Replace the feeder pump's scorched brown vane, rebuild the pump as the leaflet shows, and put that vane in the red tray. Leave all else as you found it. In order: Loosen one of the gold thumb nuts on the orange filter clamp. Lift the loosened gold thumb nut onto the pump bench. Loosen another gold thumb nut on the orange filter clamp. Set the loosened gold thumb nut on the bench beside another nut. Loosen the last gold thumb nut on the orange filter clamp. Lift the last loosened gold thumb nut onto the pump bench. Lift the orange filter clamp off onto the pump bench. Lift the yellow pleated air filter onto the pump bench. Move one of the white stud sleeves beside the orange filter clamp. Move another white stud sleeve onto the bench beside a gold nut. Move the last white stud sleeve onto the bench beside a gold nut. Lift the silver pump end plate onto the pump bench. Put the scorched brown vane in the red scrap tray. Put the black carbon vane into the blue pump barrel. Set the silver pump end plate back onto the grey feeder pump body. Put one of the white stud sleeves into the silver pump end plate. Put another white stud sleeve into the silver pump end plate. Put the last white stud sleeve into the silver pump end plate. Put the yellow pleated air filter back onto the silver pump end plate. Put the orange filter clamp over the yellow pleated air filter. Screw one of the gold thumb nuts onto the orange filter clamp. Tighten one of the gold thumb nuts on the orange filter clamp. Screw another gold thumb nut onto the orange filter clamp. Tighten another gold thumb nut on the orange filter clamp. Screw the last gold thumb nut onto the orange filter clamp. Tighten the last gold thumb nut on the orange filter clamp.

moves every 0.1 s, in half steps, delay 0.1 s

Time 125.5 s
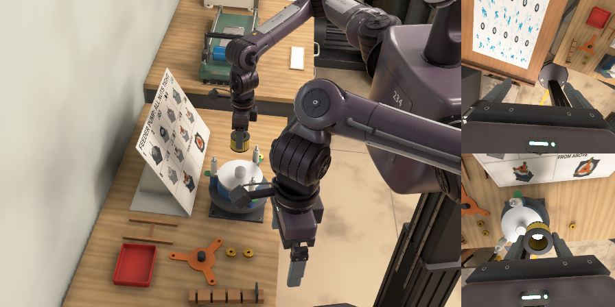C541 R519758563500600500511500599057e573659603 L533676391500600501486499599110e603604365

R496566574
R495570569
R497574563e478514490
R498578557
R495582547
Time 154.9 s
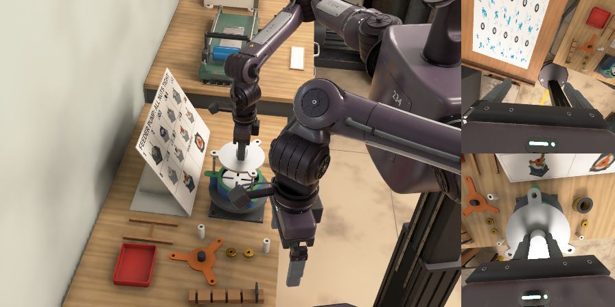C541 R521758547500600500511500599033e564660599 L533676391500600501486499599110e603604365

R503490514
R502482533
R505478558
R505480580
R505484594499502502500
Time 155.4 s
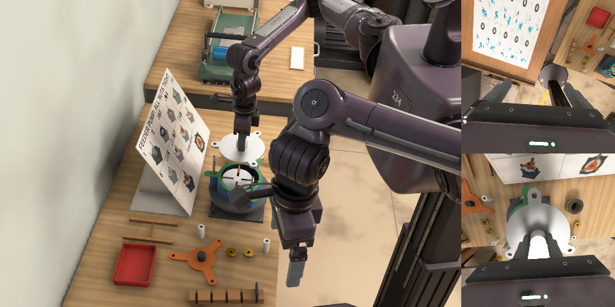C541 R521755556500600500511500599033e569658602 L533676391500600501486499599110e603604365

R504490599
R504496599500500500500
R502502598
R502508598
R504512596
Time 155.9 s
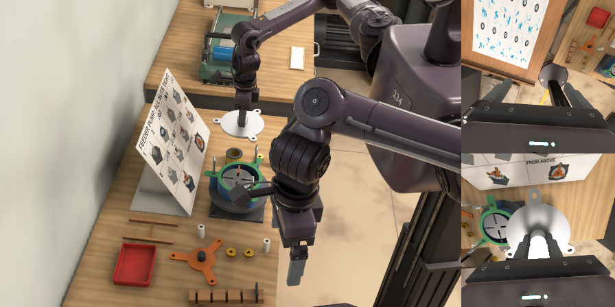C541 R521755584500600499511501599033e583654606 L533676391500600501486500599110e603604365

R506520593
R505530590
R505540587
R505548580
R503560572
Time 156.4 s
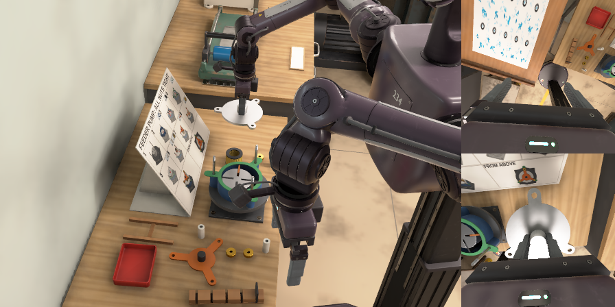C541 R522765610500600499511501599033e585654607 L533676391500600500486500599110e603604365

R504570563
R503576550e444532482
R503582538
R500584526
R506588516
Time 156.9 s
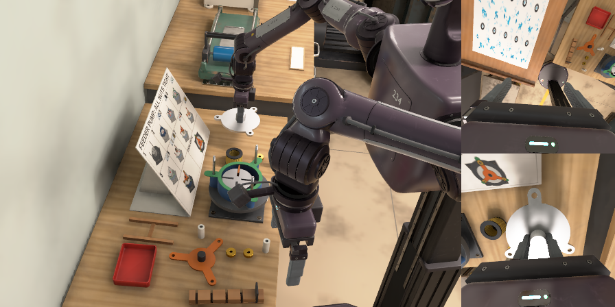C541 R522787625500600499511501599033e572663602 L533676391500600501486500599110e603604365

R503574507
R504558501
R504538498
R505520496
R504504498
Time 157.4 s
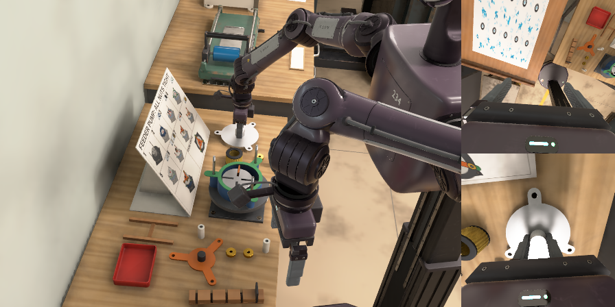C541 R522805627500600500511500599033e563678594 L533676391500600501486500599110e603604365

hold
R502498497
hold
hold
hold
R502500497500500500514
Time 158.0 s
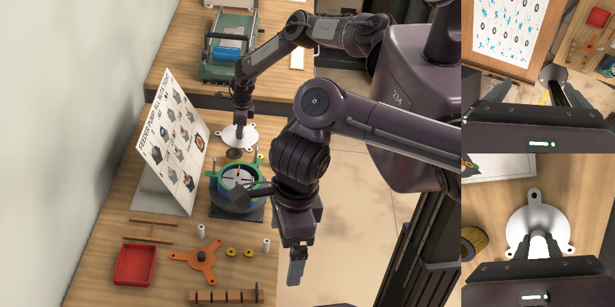C541 R522805627500600500511500599033e563679593 L533676391500600500486500599110e603604365

R502500497500500500511
hold
R503500499
R503488499
R503470499
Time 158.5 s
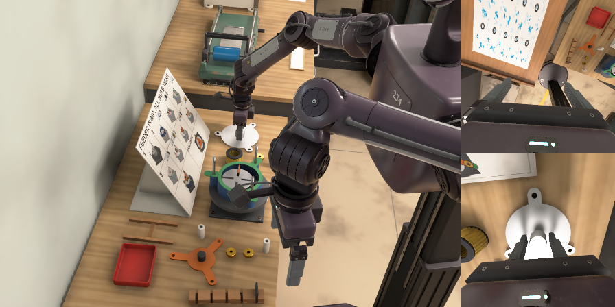C541 R522806627500600500511500599044e563680593 L533676391500600501486500599110e603604365

R502450494499498502500
R502438482501494503500
R500430467500484507500
R498424446498470513500
R496424430498456521500
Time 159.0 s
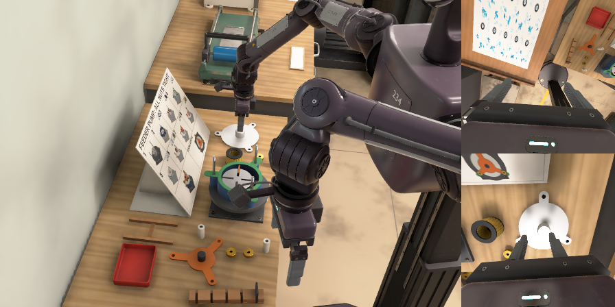C541 R522790622496600500502500600044e570666601 L533676391500600500486500599110e603604365

R494426422497448522500
R494432415493444524500
R492434411489440524500
R496438408486438524500
R495442403482436524500
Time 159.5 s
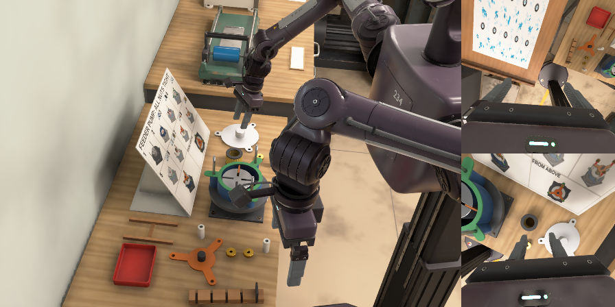C541 R520771599477596487451500587044e590653607 L533676391500600501486500599110e603604365

R498448398478434522500
R500452395475432519500e506502502
R503462394473432516500
R504474392471432514500
R506496403475440509500
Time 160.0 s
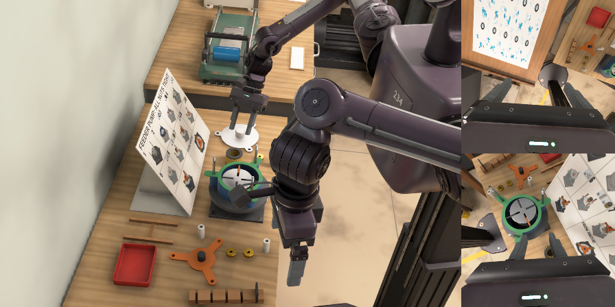C541 R519758571479585451408500540044e595651608 L533676391500600501486500599110e603604365

R505520427481456504500
R504542450487474501500
R503558473494488501500
R505558489
R504542498
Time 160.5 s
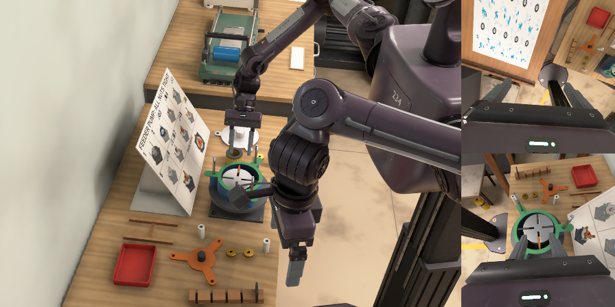C541 R520769556493577436401500511044e580658605 L533676391500600501486500599110e603604365

R504522501500502500500
R503508499
hold
hold
hold
hold
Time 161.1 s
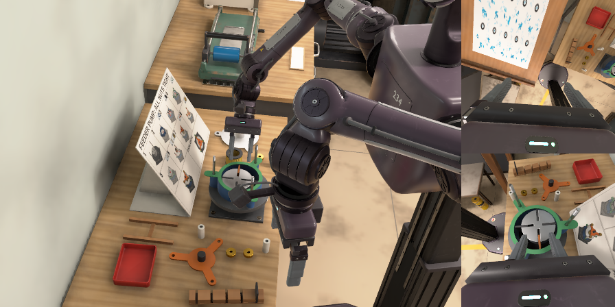C541 R520773556493577436401500511044e577661604 L533676391500600501486499599110e603604365

hold
hold
R501498498
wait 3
R502512501500500500465
R502526501
R502528501
R502520501
